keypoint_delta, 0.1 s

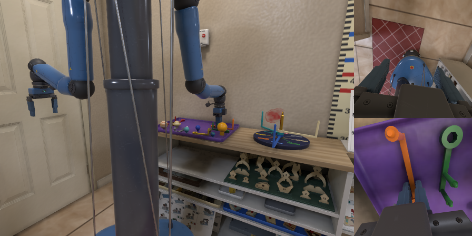R 268 320 1230, 0 100 0, -53 1 -85, 12. L -672 174 970, -3 100 2, 52 0 86, 94. Base. Camera 339, 0 21 98, 100 1 0

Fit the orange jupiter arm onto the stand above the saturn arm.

R500500500494500490507500511 B500500500
